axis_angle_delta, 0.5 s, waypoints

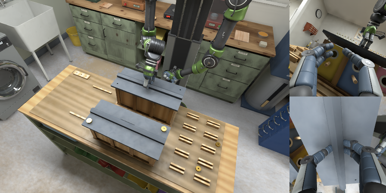R 420 -70 235, -3 0 -100, -100 1 3, 22, tips 0 -19 144, 12 19 146, -12 20 145. L 246 25 157, 81 33 48, 15 -91 39, 22, tips 0 20 145, 12 -19 147, -12 -19 147. Base. Camera 1029 148 936, -58 -23 -78, -41 91 4

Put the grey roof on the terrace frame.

right position: 0.0 0.0 -1.7; gripper: 0.7; thumb: 0.0 2.7 -1.3; index: 0.0 -2.4 -1.0; middle: 0.0 -2.4 -1.1
left position: 0.0 0.0 0.0; gripper: 2.2; thumb: 0.0 0.0 0.0; index: 0.0 0.0 0.0; middle: 0.0 0.0 0.0
